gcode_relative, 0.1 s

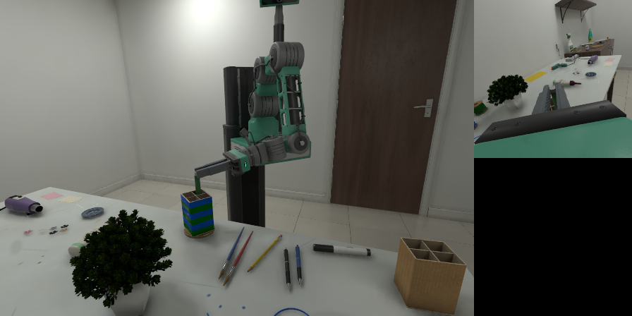R 351 -376 181, -2 -99 -17, -100 2 0, 15. Camera 1009 -512 392, -90 35 -25, 37 93 -4

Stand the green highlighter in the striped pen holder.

G91 G1 X-0.1 Y0.1 Z-9.7 A0.0 B0.0 C0.0 S8.7
